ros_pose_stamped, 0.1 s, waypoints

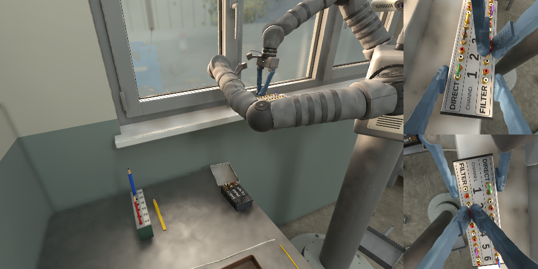R 487 78 1112, 8 13 -99, 85 -53 0, 2. L 525 107 1063, -35 -56 -75, -84 54 0, 74. Camera 137 1042 1428, 52 -71 -47, -82 -57 -5
right_pose: {position: {x: 0.4869, y: 0.0782, z: 1.1118}, orientation: {x: -0.873, y: -0.481, z: -0.068, w: 0.037}}
right_gripper: {position: 0.0018}
left_pose: {position: {x: 0.5254, y: 0.1065, z: 1.0627}, orientation: {x: 0.450, y: -0.820, z: 0.171, w: 0.310}}
left_gripper: {position: 0.0743}

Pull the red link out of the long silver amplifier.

right_pose: {position: {x: 0.5124, y: 0.0626, z: 1.1129}, orientation: {x: -0.873, y: -0.482, z: -0.070, w: 0.036}}
right_gripper: {position: 0.0000}
left_pose: {position: {x: 0.5249, y: 0.1065, z: 1.0578}, orientation: {x: 0.451, y: -0.820, z: 0.170, w: 0.309}}
left_gripper: {position: 0.0646}
